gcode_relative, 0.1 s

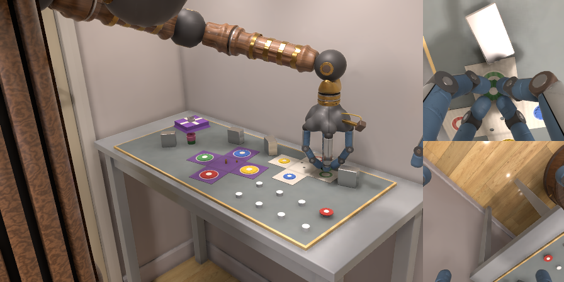R 482 -573 242, 0 0 -100, 0 100 0, 195, tips 0 -110 179, 109 0 179, 0 109 179, -109 0 179. L 692 -119 47, 0 0 -100, -79 -61 0, 17, tips 0 19 178, 19 0 177, 0 -18 177, -19 0 178. Camera -241 -773 598, 57 72 -39, 76 -64 -7

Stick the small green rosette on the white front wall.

T2 G91 G1 X-0.4 Y0.2 Z-4.8 A0.0 B0.0 C0.0 S16.8
